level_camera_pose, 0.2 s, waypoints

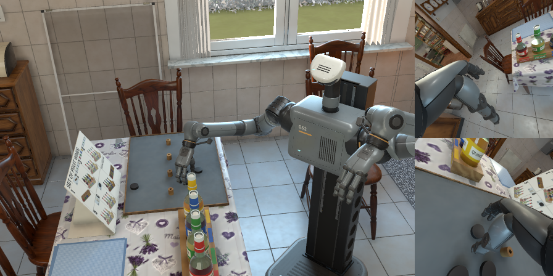R -148 1278 1724, 0 100 0, -48 0 -88, 74, tips 16 1 124, 28 92 125, 6 92 125, -13 40 67. L 392 862 1085, -1 100 0, 78 1 62, 96, tips 17 13 122, 29 -106 123, 6 -107 125, -18 -107 121. Base. Camera 1321, -2 53 85, 100 4 0
R463819681500600500452500412074t500500500i500500500m500500500r500500500 L598715521499600500578501562096t500500500i500500500m500500500r500500500 B500500500

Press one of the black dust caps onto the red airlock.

R463820681500600500452500412074m500499500
